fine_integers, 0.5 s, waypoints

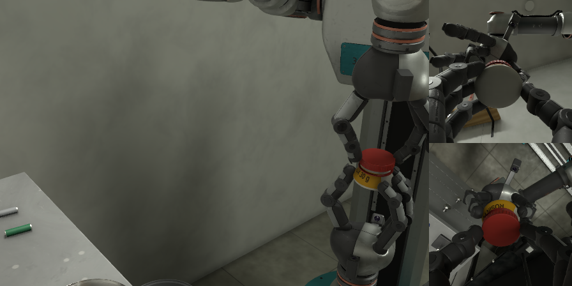R 541 38 283, -7 -3 -100, -43 90 0, 40, tips 0 -29 145, 23 79 144, 0 29 146, -23 79 144. L 541 35 237, 0 0 100, 0 -100 0, 45, tips 0 30 145, 23 -25 146, 0 -32 146, -23 -21 145. Base. Camera 1161 134 579, -79 -44 -43, -48 88 -1
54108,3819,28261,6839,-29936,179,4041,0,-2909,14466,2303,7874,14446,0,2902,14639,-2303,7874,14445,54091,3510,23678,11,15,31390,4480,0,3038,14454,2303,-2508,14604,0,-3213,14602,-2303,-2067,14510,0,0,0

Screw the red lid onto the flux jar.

54108,3819,28061,-9963,-29183,756,2618,0,-2274,14274,2303,7908,14452,0,1605,14338,-2303,7908,14451,54140,3495,23675,88,-26,31343,3046,0,60,13416,2303,-852,14122,0,-594,13764,-2303,-1159,14246,-2,2,0
